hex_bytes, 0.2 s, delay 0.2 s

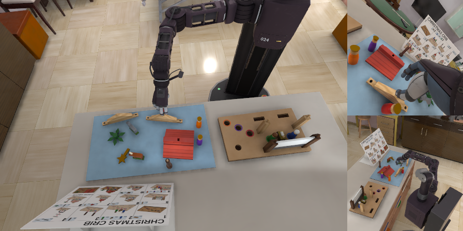R -88 727 438, 0 100 1, -13 1 -99, 31, tips 13 18 104, 20 60 105, 5 62 105, -8 34 56, -18 33 50. Base. Camera 1597, -6 87 48, 100 7 0

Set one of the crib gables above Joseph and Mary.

7FD8058B4800800800A6C7F377681680984480D8008378157FE8008167FF800818800800800
